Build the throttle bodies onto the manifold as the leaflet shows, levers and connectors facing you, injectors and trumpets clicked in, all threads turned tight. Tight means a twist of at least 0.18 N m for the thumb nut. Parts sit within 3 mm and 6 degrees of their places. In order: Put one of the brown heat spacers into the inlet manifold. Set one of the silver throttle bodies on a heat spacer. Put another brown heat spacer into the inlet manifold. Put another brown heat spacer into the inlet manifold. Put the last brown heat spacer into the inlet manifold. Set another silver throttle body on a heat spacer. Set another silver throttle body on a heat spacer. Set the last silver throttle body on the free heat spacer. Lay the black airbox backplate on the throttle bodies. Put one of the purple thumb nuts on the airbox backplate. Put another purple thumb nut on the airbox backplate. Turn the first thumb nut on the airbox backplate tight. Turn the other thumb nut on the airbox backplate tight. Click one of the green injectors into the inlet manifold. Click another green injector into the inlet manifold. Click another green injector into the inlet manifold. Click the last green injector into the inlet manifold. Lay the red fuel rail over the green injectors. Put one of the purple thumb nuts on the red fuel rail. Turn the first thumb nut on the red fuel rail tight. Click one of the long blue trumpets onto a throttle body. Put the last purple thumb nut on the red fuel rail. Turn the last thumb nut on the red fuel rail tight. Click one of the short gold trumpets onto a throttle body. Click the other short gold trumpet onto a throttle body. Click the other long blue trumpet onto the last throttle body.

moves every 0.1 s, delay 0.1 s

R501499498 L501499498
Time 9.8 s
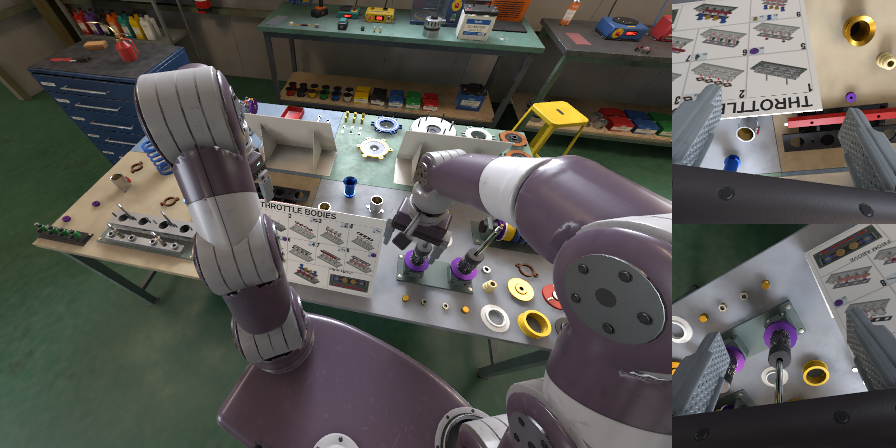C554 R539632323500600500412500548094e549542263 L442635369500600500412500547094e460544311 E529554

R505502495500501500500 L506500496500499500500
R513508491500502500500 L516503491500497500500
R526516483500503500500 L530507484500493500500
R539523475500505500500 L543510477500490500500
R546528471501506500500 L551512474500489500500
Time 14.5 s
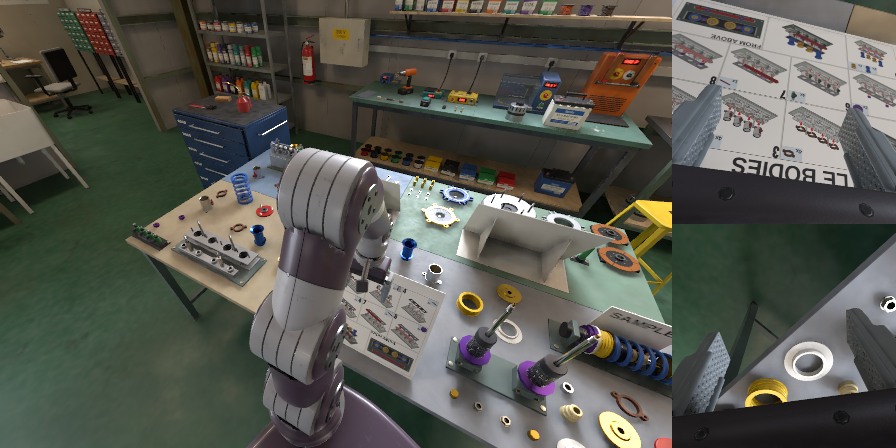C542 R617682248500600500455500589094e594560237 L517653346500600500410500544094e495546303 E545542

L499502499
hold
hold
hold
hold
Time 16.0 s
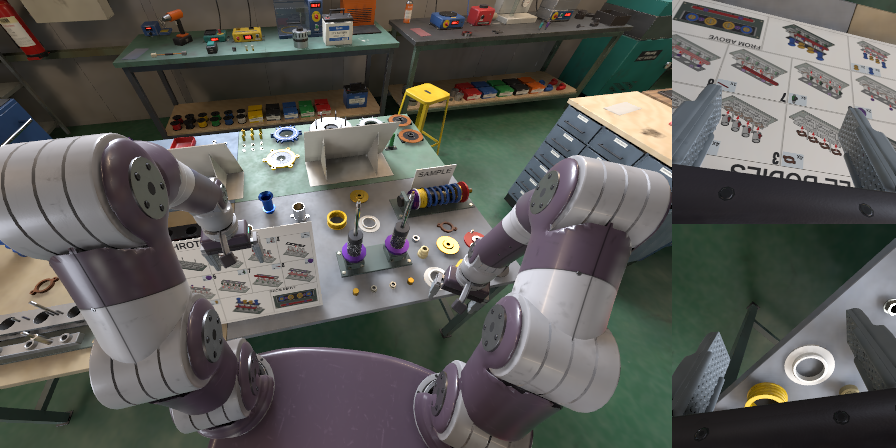C552 R571677325500600500406500535094e562556300 L431648329500600500404500471094e445542281 E502552

hold
hold
hold
hold
L499499498500499500500
L492498493500496500500
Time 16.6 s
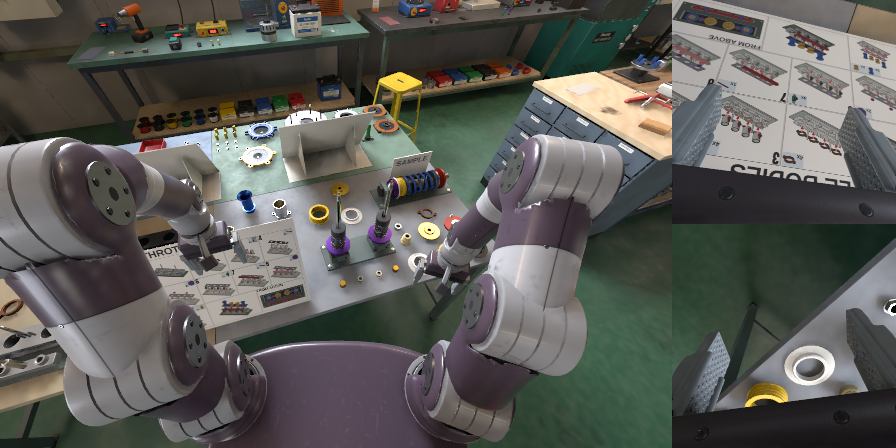C552 R567677328500600500405500531094e559555303 L427647327500600500405500468094e443541280 E500552

L483497485500491500500
L470495475500484500500
L460494467500479500500
L455493463500476500500
L455493463499476500500
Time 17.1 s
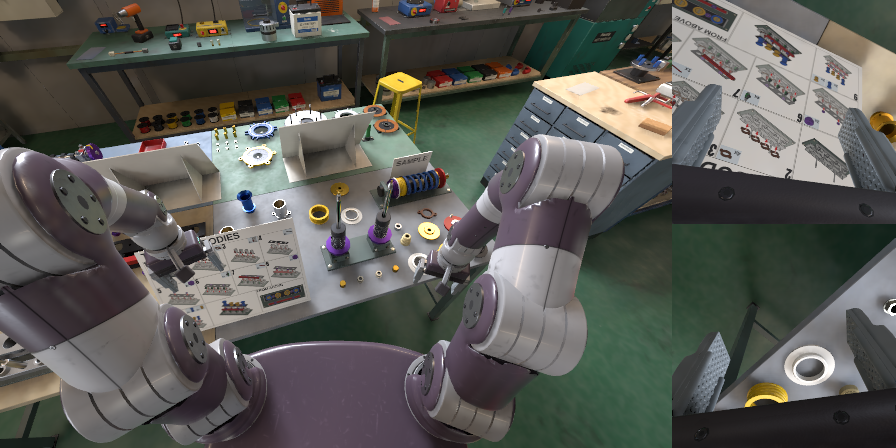C552 R567677328500600500405500531094e559555303 L413645316501600501417501445094e441540274 E500552

L457493464499477501500
L460493466499478501500
L470495474499483501500
L480497483498489501500
L490498492
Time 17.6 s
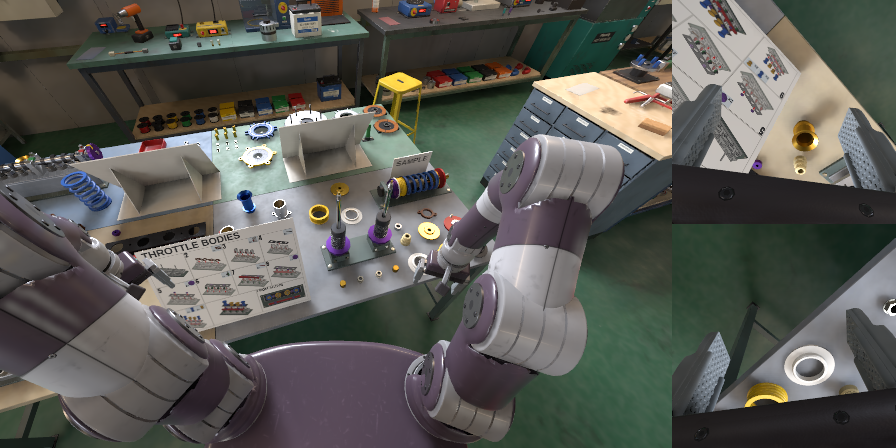C552 R567677328500600500405500531094e559555303 L394642301501600501442502419094e436540269 E500552

hold
hold
hold
hold
B504496498
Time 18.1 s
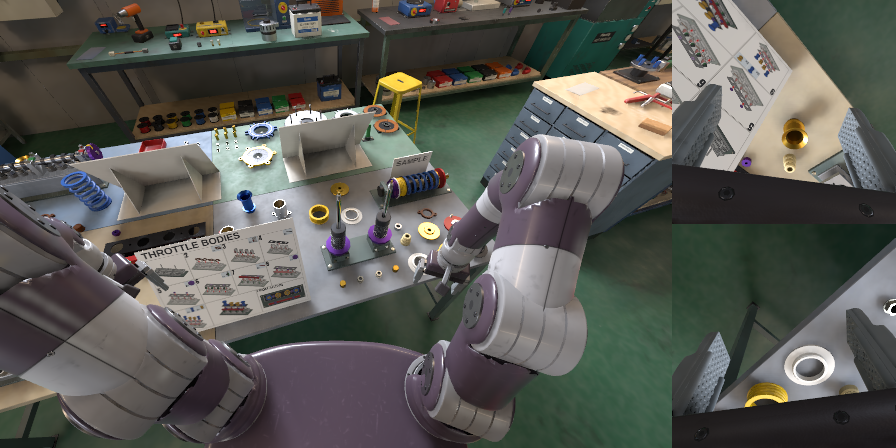C552 R567677328500600500405500531094e559555303 L392642299500600500444500417094e435540269 E500552

B511489494
B519480489
B526472485
B532464481
B538459478
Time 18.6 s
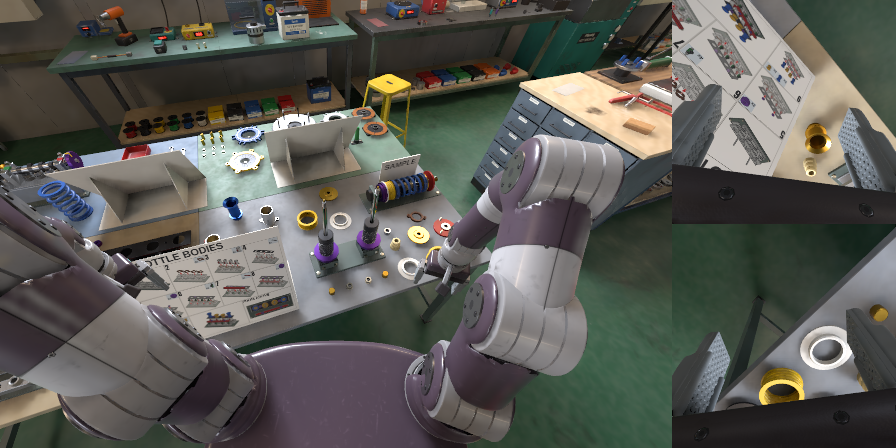C552 R568677328500600500405500531094e558556302 L393642300500600500444500417094e435540267 E500552

B542455476
B544452474
B545449473
B545450473
B545451474
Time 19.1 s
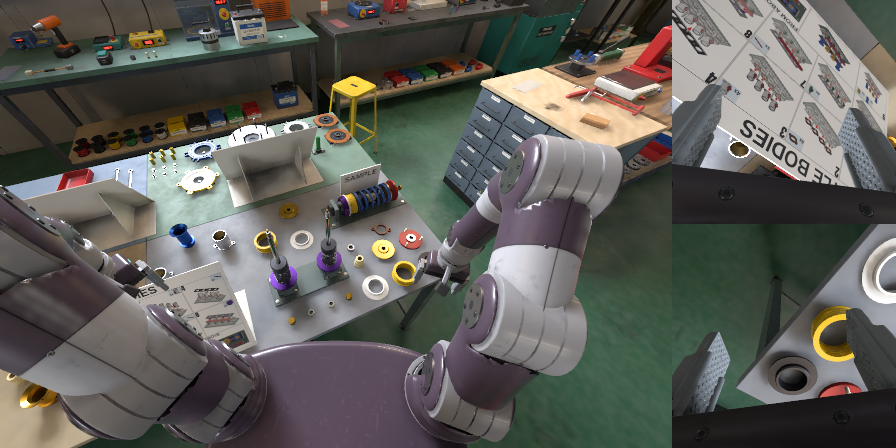C552 R568677328500600500405500531094e556555301 L392642299500600499444500417094e433540266 E500552

B542454476
B538458478
B533465481
B527471484
B520479489
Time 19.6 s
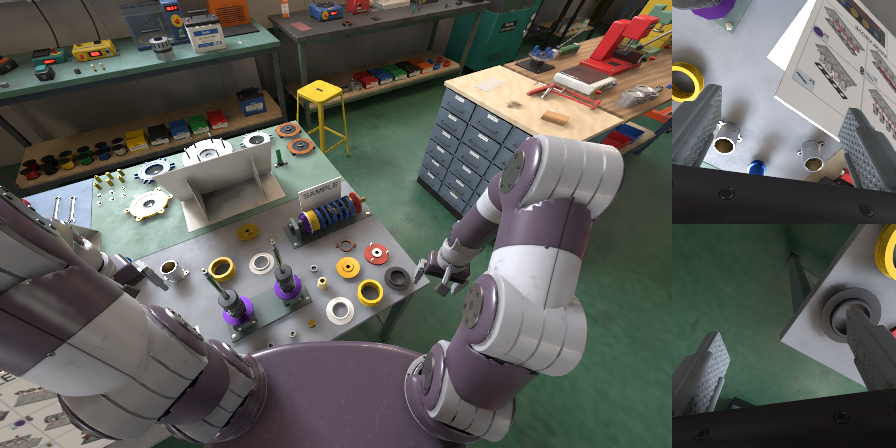C552 R567677327500600500405500531094e556555301 L392642299500600499444499417094e433540266 E500552

B512487493
hold
hold
hold
hold
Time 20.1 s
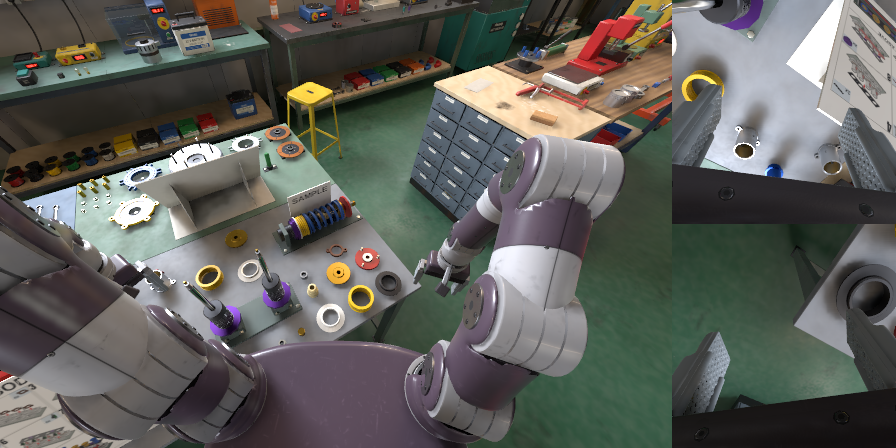C552 R567677328500600500405500531094e559555303 L392642299500600500444500417094e435540269 E500552

hold
hold
hold
hold
R491501505500504500482
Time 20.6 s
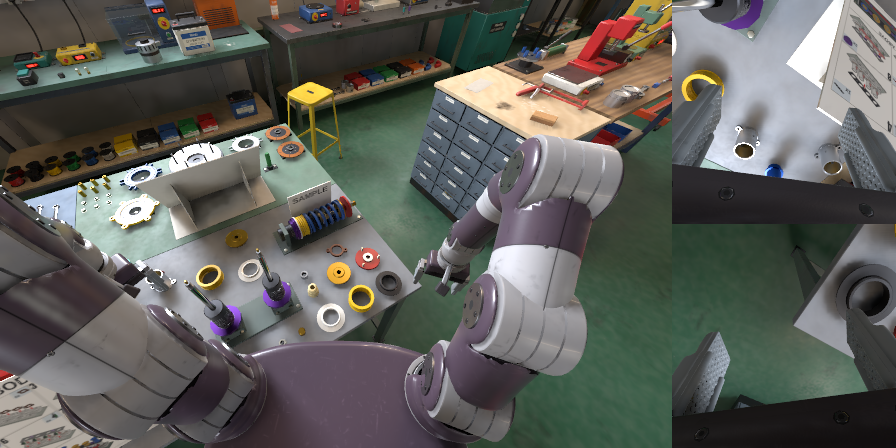C552 R567677328500600500405500531094e559555303 L392642299500600499444500417094e435540269 E500552

R481505513500509500500
R468509524500516500500
R457511532500522500500
R451513535500524500500
R450513535501524500500
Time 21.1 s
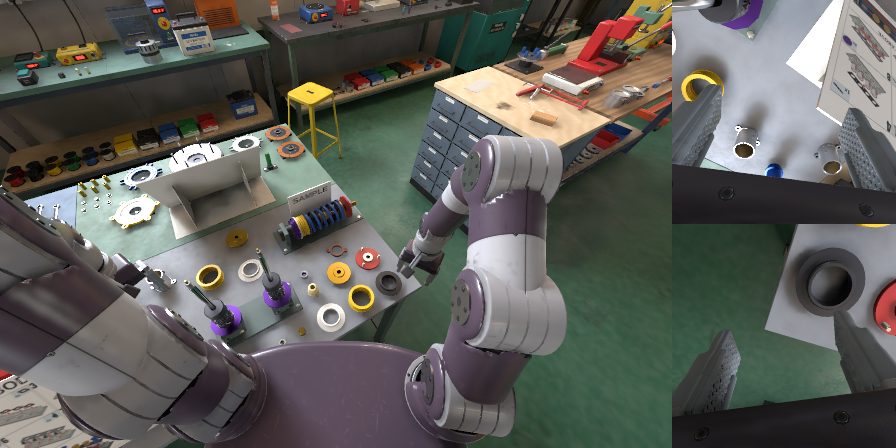C552 R550682341501600499419501559076e548561312 L392642299500600500444500417094e435540269 E500552

R449513536501525501500
R449513537501525501500
R450513536501525501500
R449513537501525501500
R448514537501525501500
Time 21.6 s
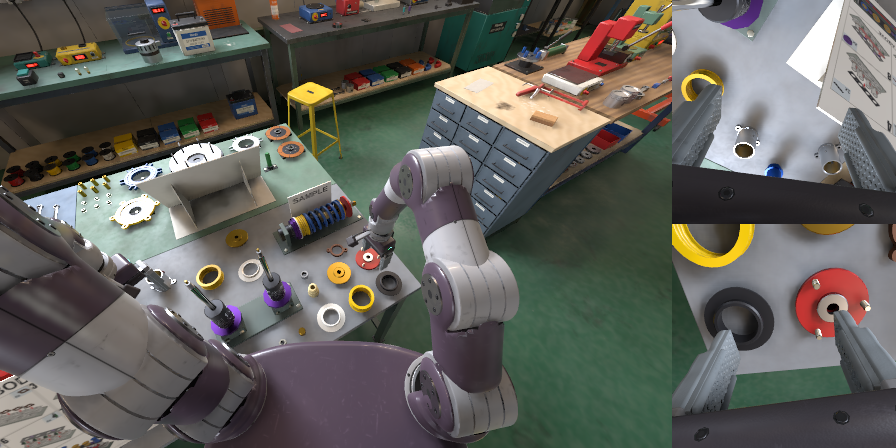C552 R526688358501600499449502586076e534571321 L392642299500600500444500417094e435540269 E500552

R448514537502525501500
R450513536502525501500
R455512533501523501500
R467509524501516501500
R479505515501510501500
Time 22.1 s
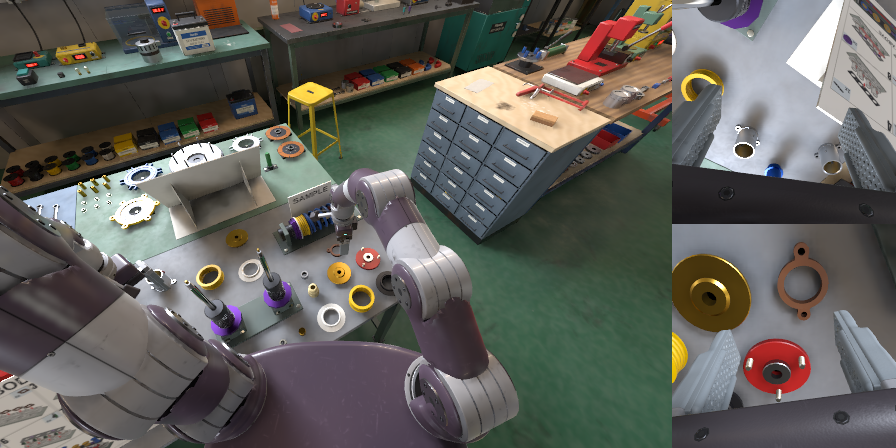C552 R500695376501600499490501599076e519590328 L392642299500600500444500417094e436540268 E500552

R491501507502505501500
R497500502
hold
hold
hold
hold
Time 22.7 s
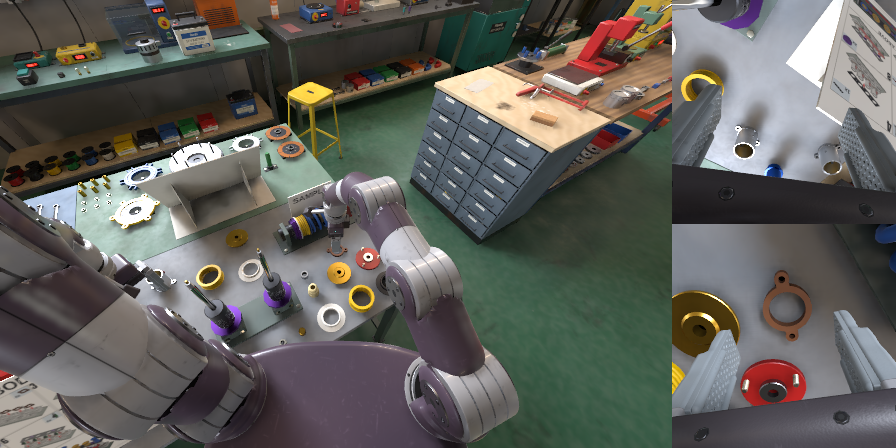C552 R496696379500600500496500600076e516595329 L393642299500600499444500417094e436540268 E500552

R502499499
hold
R502499500
hold
hold
hold
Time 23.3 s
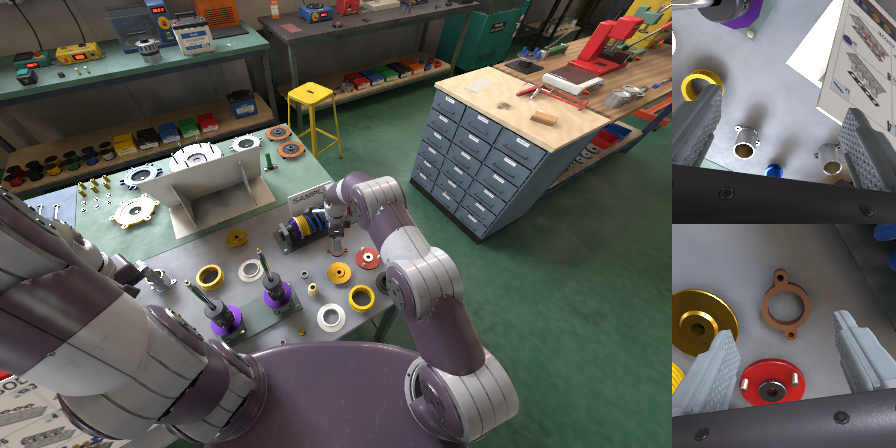C552 R497696379500600500496500600076e517595329 L392642299500600500444500417094e436540268 E500552

R501504499
R502511499
R503520499
R504526500499501500500
R503527500
R503525500500500501500
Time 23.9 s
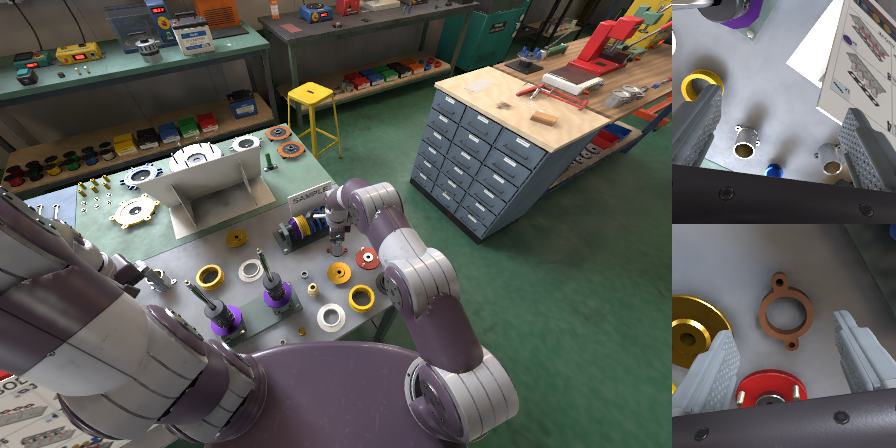C552 R498705380500600499497501600076e517604332 L393642299500600500444500417094e436540268 E500552

R502521499
R501517499
R501509499
R501503499
hold
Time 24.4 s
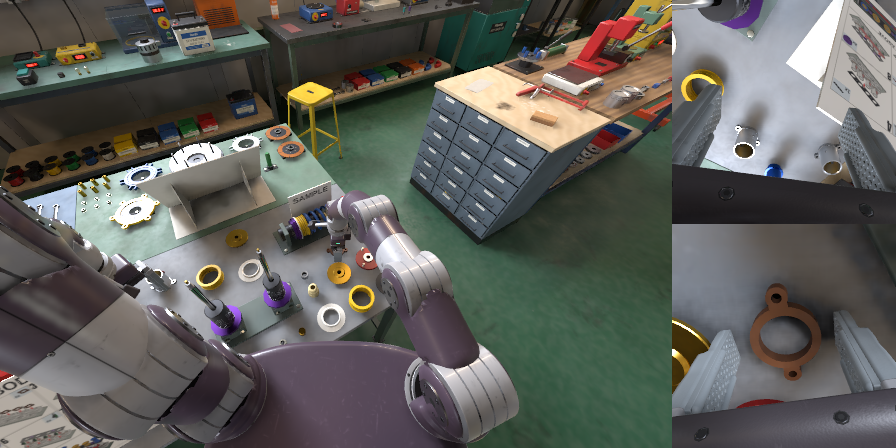C552 R498714380500600499497501600076e517610332 L392642299500600500444500417094e436540268 E500552

hold
R501499499500500500460
R501499499500500500460
R501499500501500500460
R500499500501500500490
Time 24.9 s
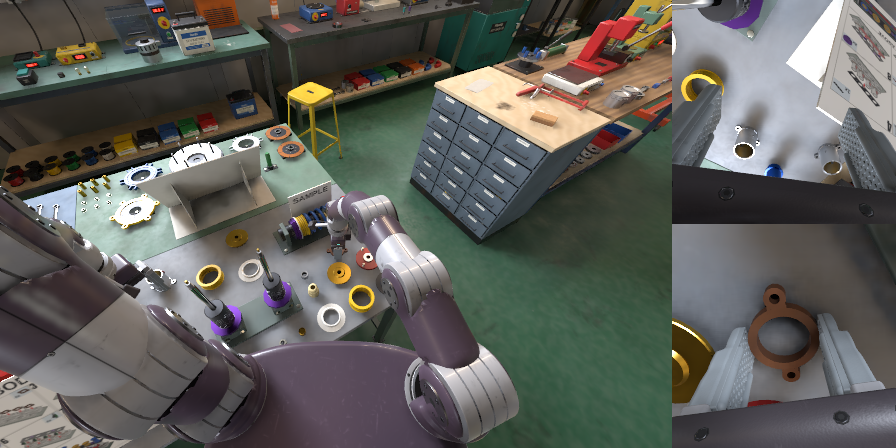C552 R498714380500600499497501600052e517610332 L392642299500600500444500417094e436540268 E500552

R500499499500500500490
R501499499500500500490
R501498499
hold
hold
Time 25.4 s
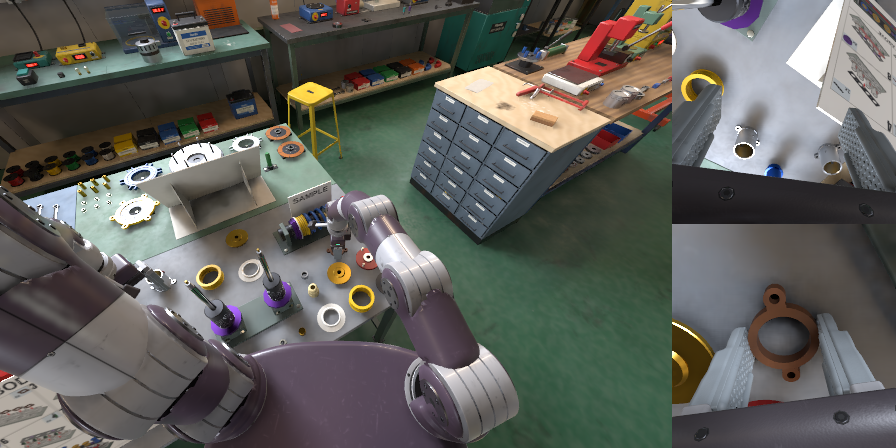C552 R498714380500600500497500600052e517610332 L392642299500600500444500417094e436540268 E500552

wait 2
R501489499 L496500506500499500480
R501476499 L489501515500497500500
R502461498 L478502528500495500500
R506452495499502500500 L469504538501494501500
R516454488499505500500 L466506541501494501500
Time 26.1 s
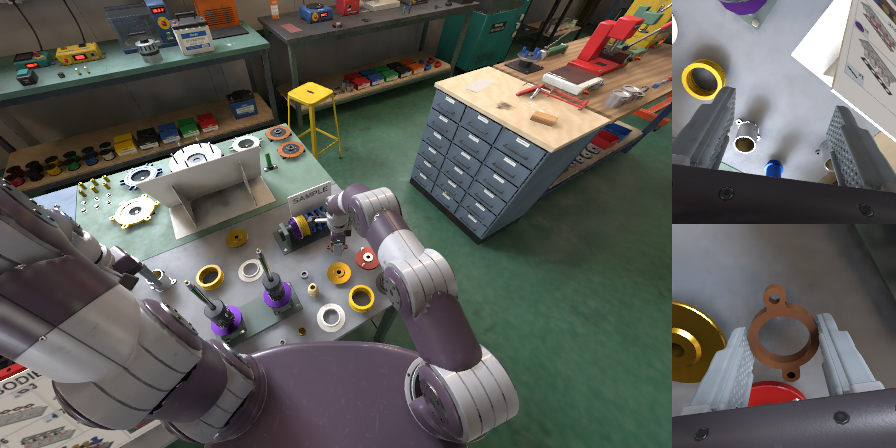C552 R498705380500600501497499600052e517602331 L387643306501600499447500415074e430542273 E500552

R527462479499508500500 L467510540501494501500
R539473471499511500500 L470517535501495501500
R546482466499513499500 L474524529
R550486462499514499500 L476531523
R551486461499514499500 L478535519
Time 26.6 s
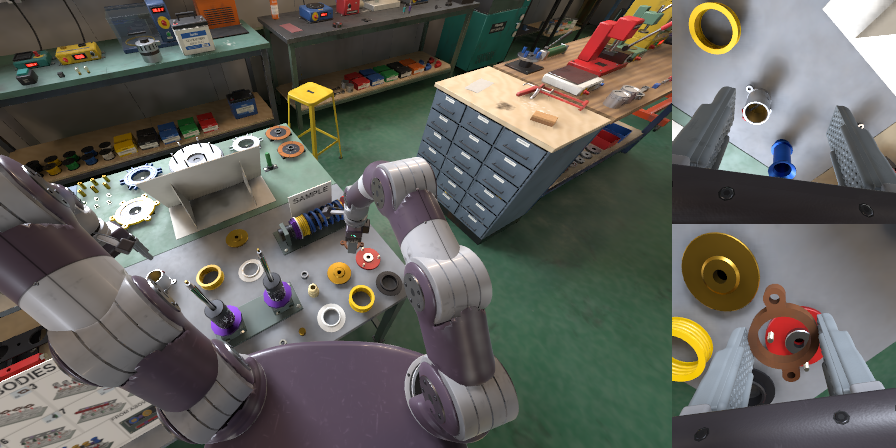C552 R513688368499600501512499599052e527579324 L371651325501600499455499411074e414554289 E500552

R551486460499514499500 L479537518
R551486460499515499500 L479538518
R550486461499515499500 L479538517
R549487462499514500500 L479537517
R550487462499514500500 L480536516
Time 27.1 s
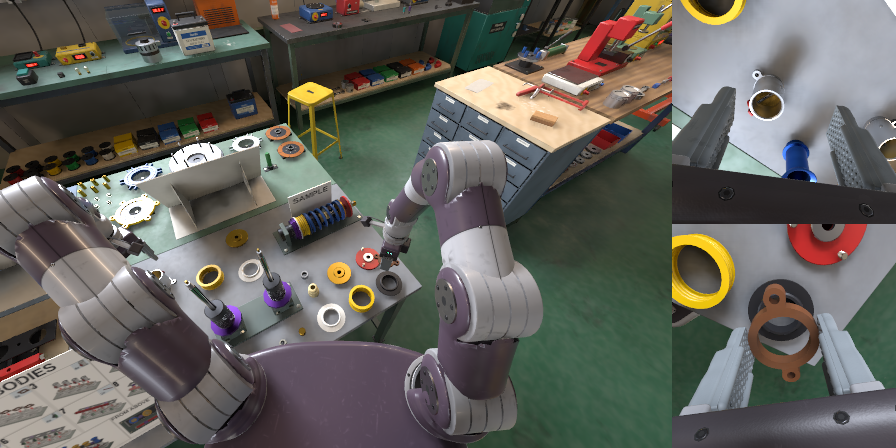C552 R542681347499600501540499592052e545562312 L358673337501600499455500411074e399576302 E500552

R551487462499514499500 L482533515
R549487463499514499500 L486524511
R545488465499513499500 L491514506501499501500
R534491473499510499500 L496505502
R522495483499506499500
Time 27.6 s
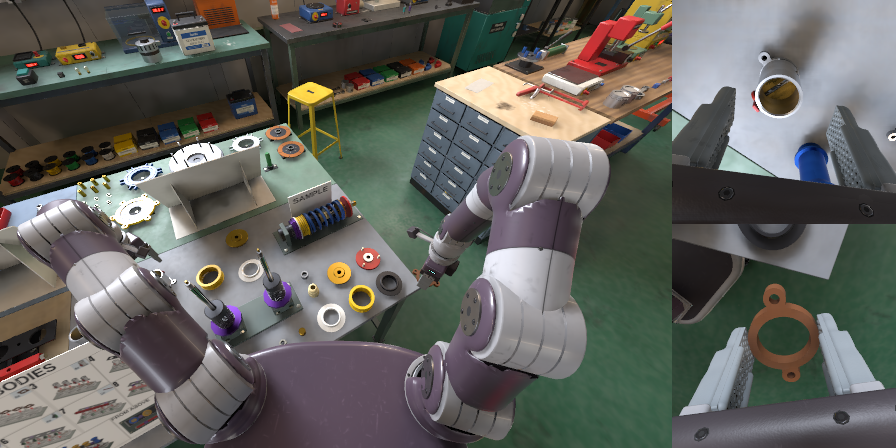C552 R564675330499600501559500581052e557555301 L351686343501600499455500411074e394588306 E500552

R511498492
R504499497
hold
L501499499
hold
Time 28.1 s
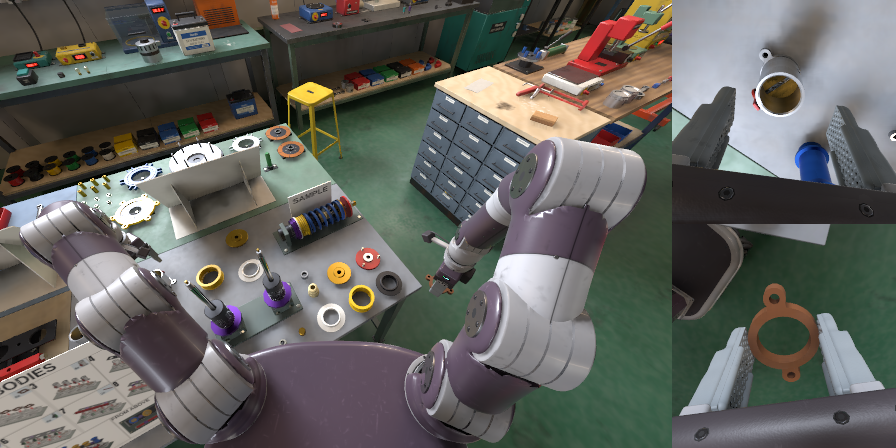C552 R570673326500600500563500577052e560554298 L350686343500600500456500410074e393589306 E500552

hold
hold
L502498499
hold
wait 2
L499505500
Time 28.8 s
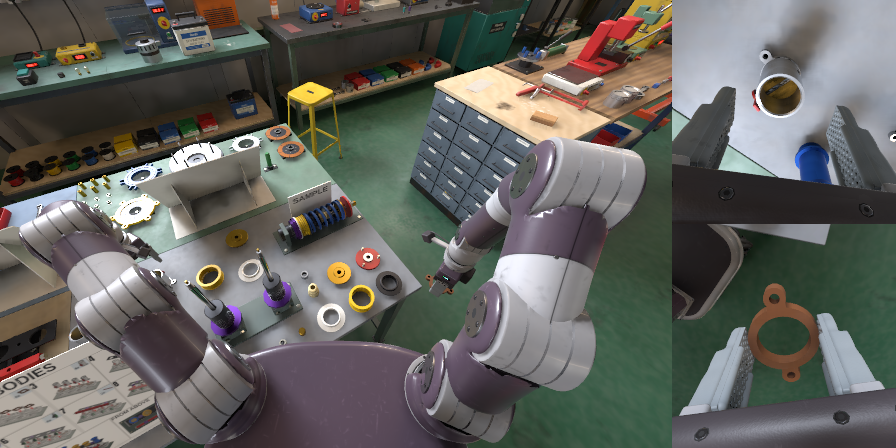C552 R570673326500600500563500577052e560554298 L351686343500600500456500410074e393588306 E500552

L497512502
L494522504
L492528505
L494529503501499501500
L498524501
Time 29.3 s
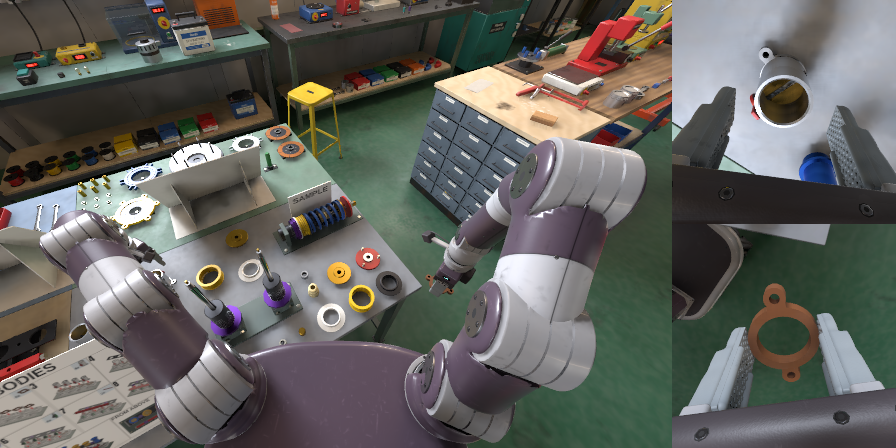C552 R570673326500600500563500577052e560554298 L348696345501600499456500410074e391598308 E500552

L500520499
L501518499
L500511499
hold
hold
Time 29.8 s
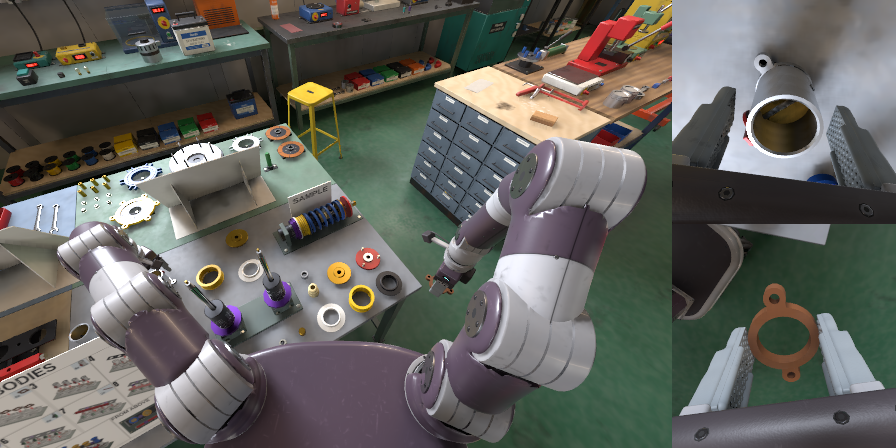C552 R570673326500600500563500577052e560554298 L347706345500600500456500410074e390607308 E500552

hold
L501498499500500500460
L501499499500500500460
L501499499500500500460
L501499499500500500490
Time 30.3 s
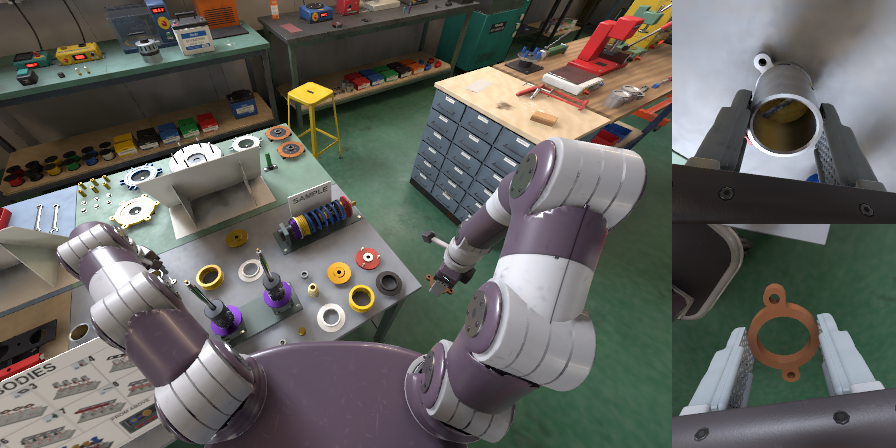C552 R570673326500600500563500577052e560554298 L347705345500600500456500410050e390606309 E500552

L501499500500500500490
L501499500500500500490
hold
L501499499
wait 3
R501500499e502499505
Re502499506 L501500499
Re503499507
Re503498508
Re504495511 Le499500501
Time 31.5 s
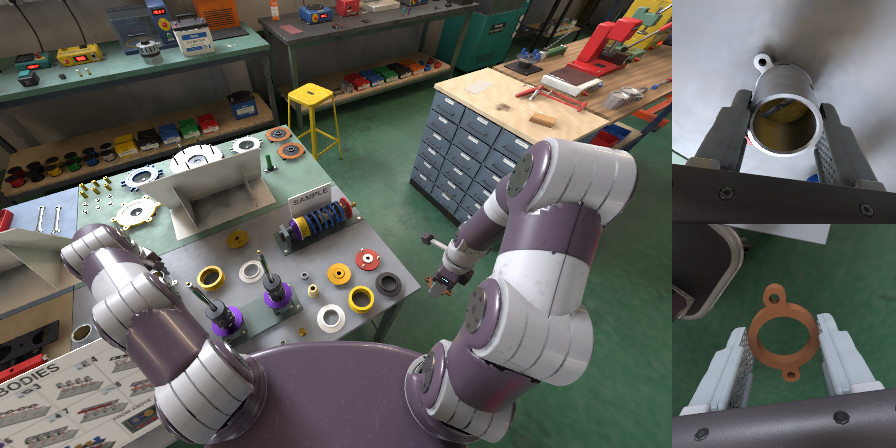C552 R570676326500600500563500577052e560556300 L347708345500600500456500410050e389609309 E500552

Re505495513 Le499500501
Re505495514 Le499500501
Re505496514 Le499500501
Re505496514 Le500501501
R500500498e505496513 Le500501500
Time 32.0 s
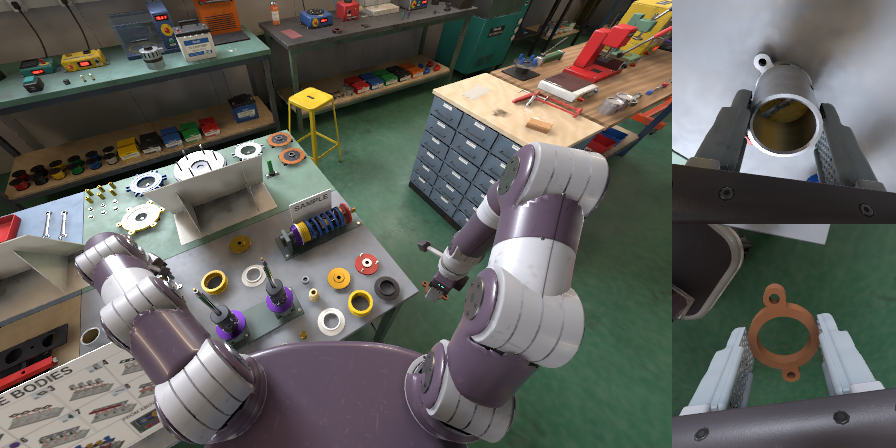C552 R570685326500600500563500577052e563562307 L347717345500600500456500410050e389617309 E500552

R500499498e505496512 Le501502499
Re504496511 Le502503499
Re504497509 Le502503499
Re503498507 Le501503499
R501498499e502498505 L501499499e501502499
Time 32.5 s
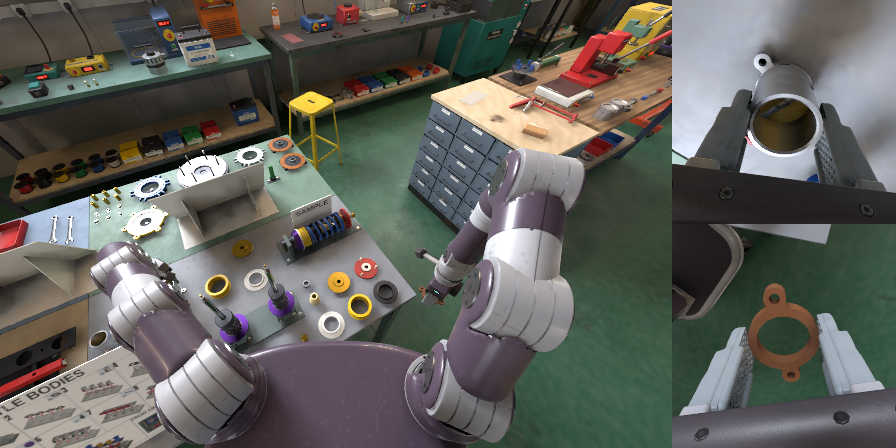C552 R570694326500600500563500577052e566568314 L347725345500600500456500410050e389626309 E500552

Re502498504 Le501502499
Re501498504 Le501502499
Re501499504 Le501503499
hold
hold
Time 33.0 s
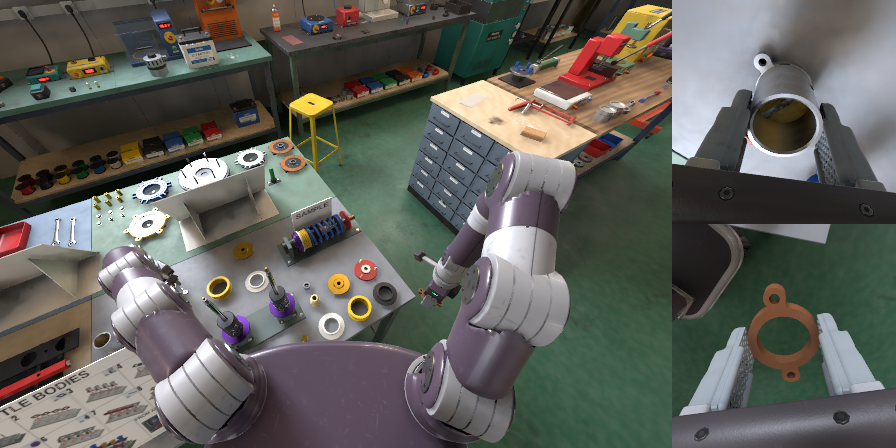C552 R570696326500600500563500577052e566571315 L347728345500600500456500410050e390630308 E500552

hold
hold
R500488499 L503490497
R500475499 L507479493
R501459499 L512461489
R502448499 L518448485
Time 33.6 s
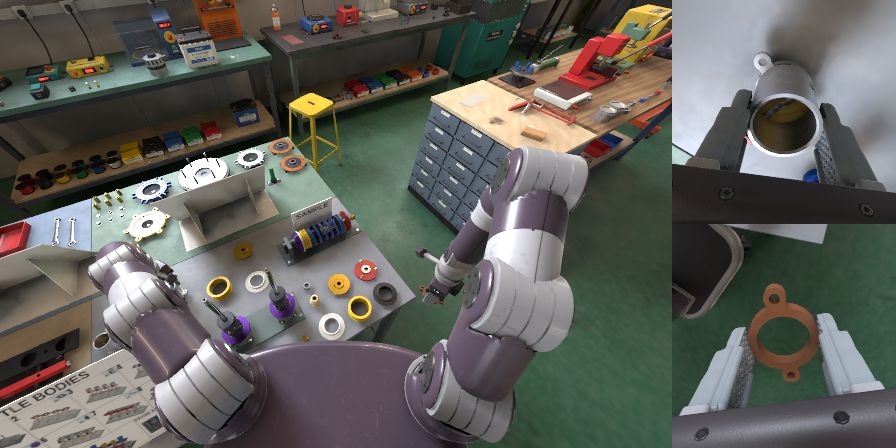C552 R570689326500600501563499577052e566566312 L350723343500600500456500410050e390623308 E500552

R502442498 L520441483
R501445499 L520441483
R501458500 L520442483
R501473500 L520442483
R501487500 L520442484
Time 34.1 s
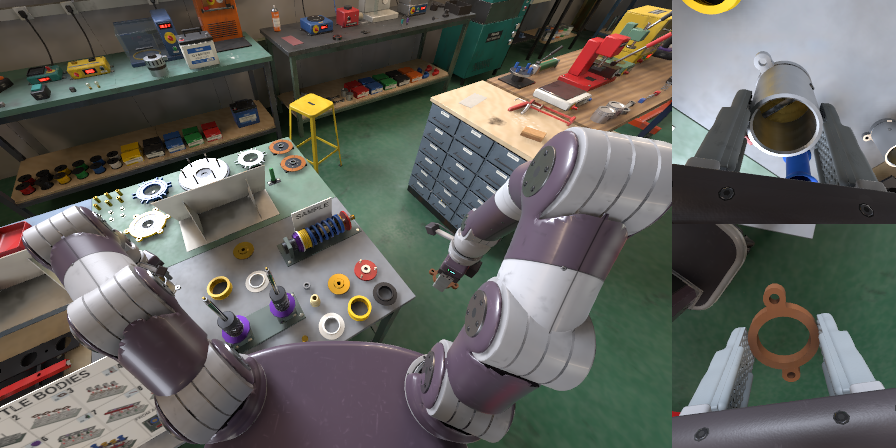C552 R570664326500600501563499577052e558548293 L359695335499600501456500410050e395589305 E500552

L520442484
L520443483
L519444483
R501499498 L519443483
L519443483
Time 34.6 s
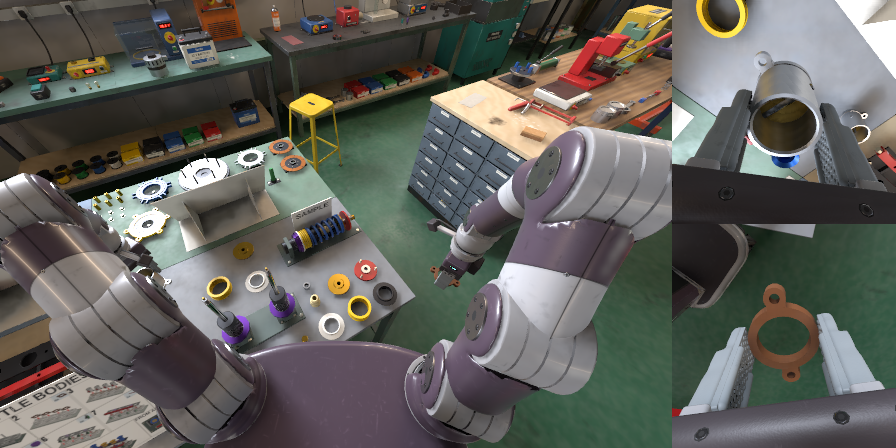C552 R570662326500600500563500577052e557546291 L370663326499600501456500410050e410560291 E500552

L522445484499502499500
L526450487499503499500
L534459492499506500500
L542469496500510500500
L550479501500515499500
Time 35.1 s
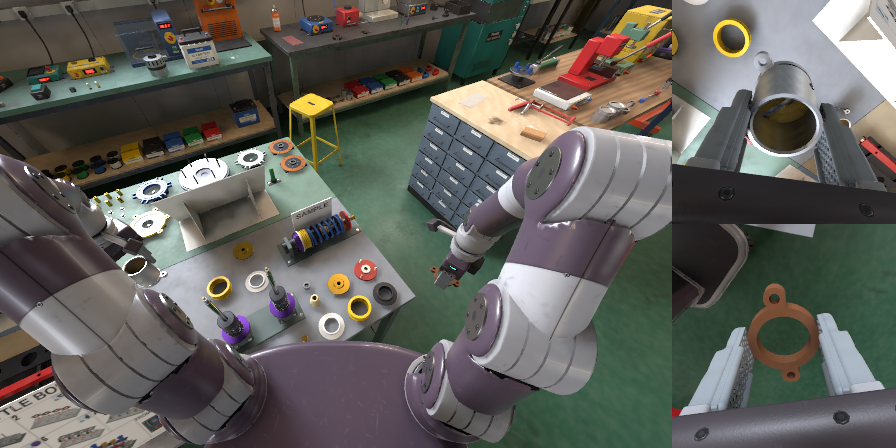C552 R570662326500600500563500577052e557546291 L383642321499600500451499413050e424548282 E500552

L557486504500517499500
L560490506500518499500
L560491507500519499500
L558492507500518498500
Re500500499 L553493506500517498500e516492491
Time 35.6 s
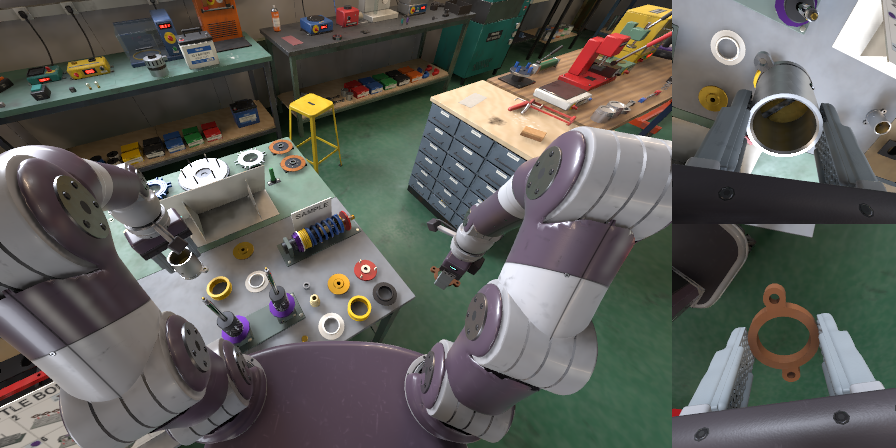C552 R570662326500600500563500577052e557546291 L412636324498600500426499433050e440541274 E500552

L539494504500512499500e510494494
L525496502500508499500e506496497
L511497501e502499498
L503498500e501499500
Le500499501
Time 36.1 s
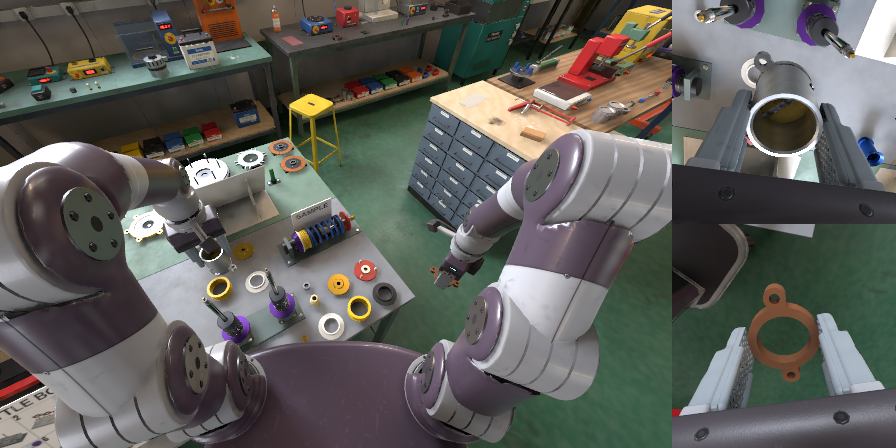C552 R570662326500600500563500577052e556547291 L427635325500600500416500445050e446540271 E500552

hold
B499500501
B492503510
B479508527
B465513544
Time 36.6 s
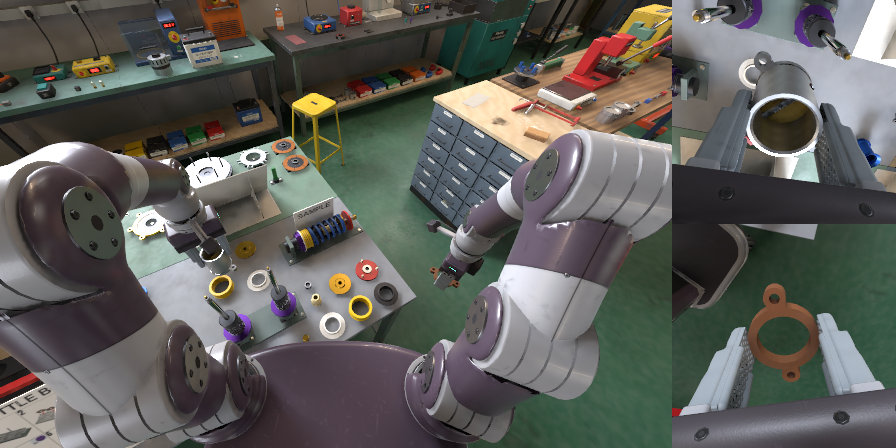C553 R569663325500600500563500577052e556547290 L427636325500600499416499445050e445540270 E500552

B455516556
B452517561
B454516558
L503499503 B463514547
B476509531
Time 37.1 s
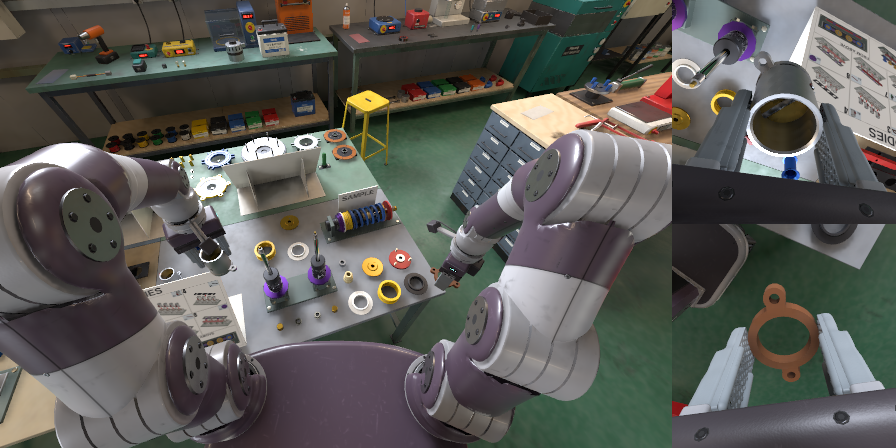C552 R570662327501600501563499577052e560547294 L428635326500600500416501445050e449540275 E500552

B491504514
B499506507
B501515510
B500525517
B499535524
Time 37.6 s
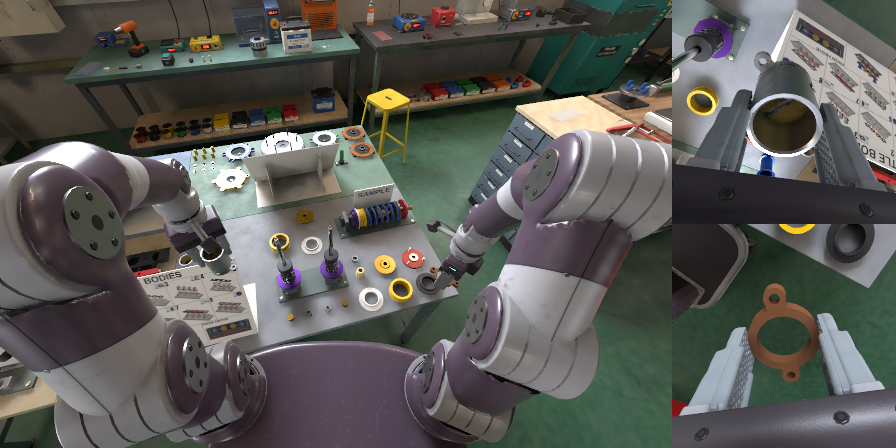C553 R569663326499600500563501577052e555547290 L426635325499600499416499445050e444540270 E500552

R493496496500500499500 B499543530
B498551536
R500500500 B498557541
B498563544
B498567547
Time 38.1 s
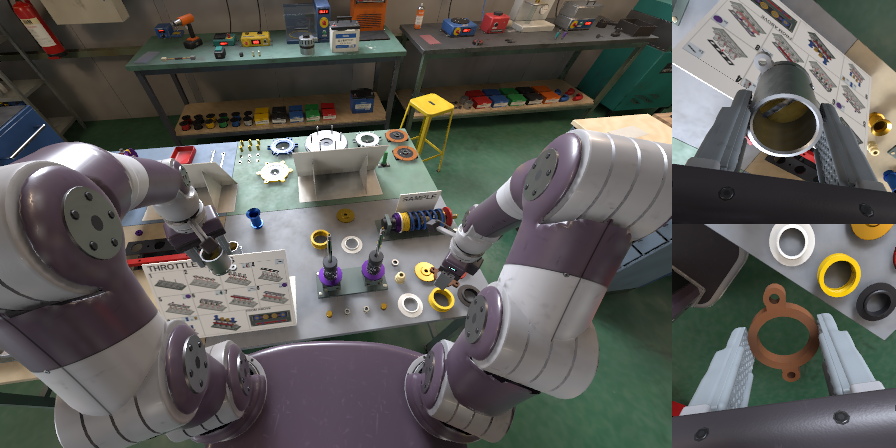C552 R569663326500600500563500577052e560547290 L427635325500600500416500445050e449540272 E500552

B497569550
B496571551
B496571550
B497570549
B497566548
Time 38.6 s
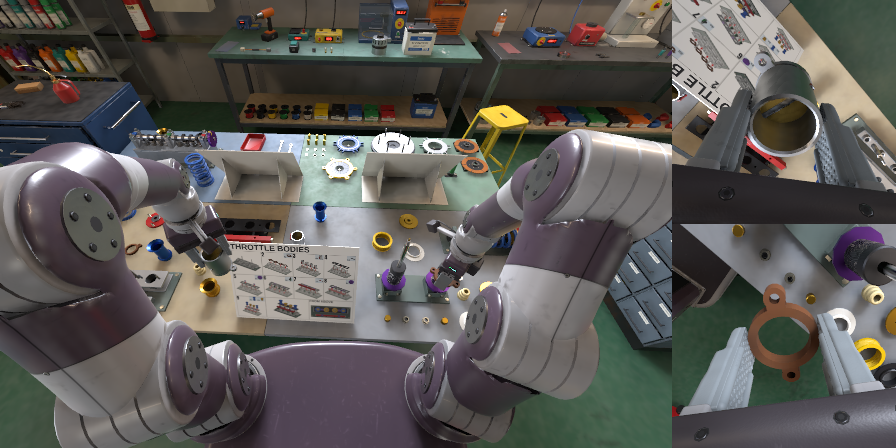C552 R570662326500600500563500577052e557547291 L428635325500600500416500445050e446540270 E500552

B498563545
B498557541
B498550536
B498543531
B499534524
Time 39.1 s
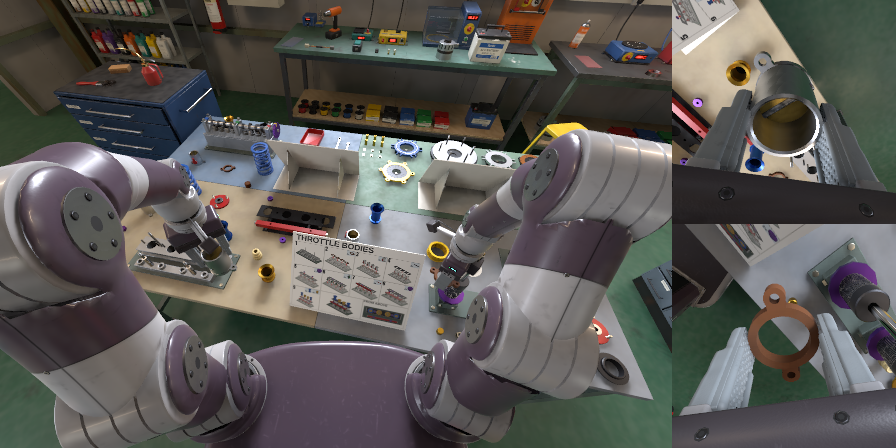C552 R570662326500600500563500577052e561547290 L428636325500600500416500445050e450540271 E500552

B500525518
B500516511
hold
B502505502
B505509503
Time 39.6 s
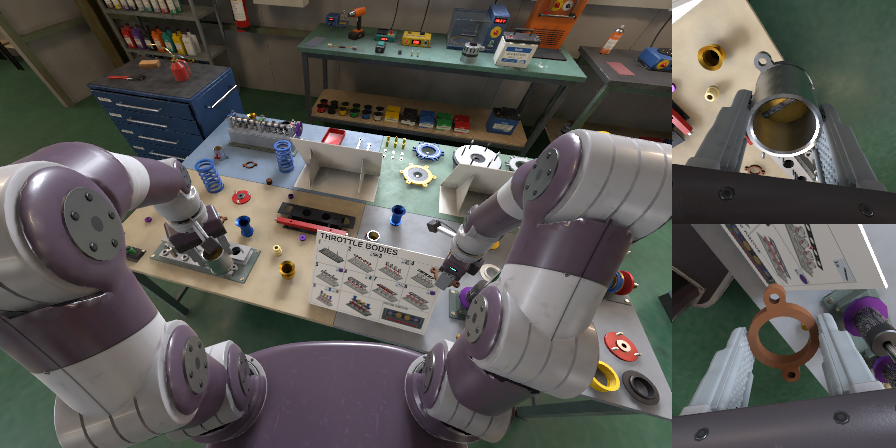C552 R571663326500600500563500577052e558547291 L428636325500600500416500445050e447540271 E500552

B509517505
B513524507
B516531509
B519537511
B522542512
